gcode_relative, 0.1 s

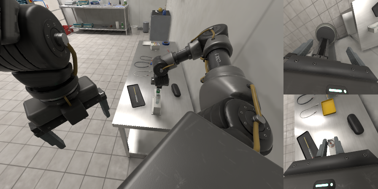R 475 -586 1008, 43 -56 -71, -80 -61 0, 24. L 313 -55 1266, 0 0 -100, 0 -100 0, 110. Camera 109 -58 1526, 51 -49 -71, -70 -72 0

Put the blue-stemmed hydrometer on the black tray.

G4 P0
